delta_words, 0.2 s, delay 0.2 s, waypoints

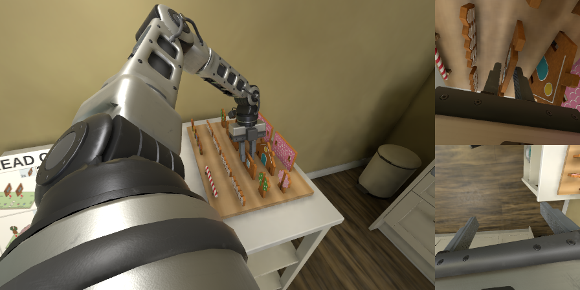R 305 171 113, 0 100 0, -44 0 90, 110. L 102 450 494, 7 97 -25, 96 0 28, 24. Base. Head 64 39. Camera 518, 0 63 78, 100 0 0

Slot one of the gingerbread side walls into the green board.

R right 0 L up 1 tipaway 0 close 24 B500500500
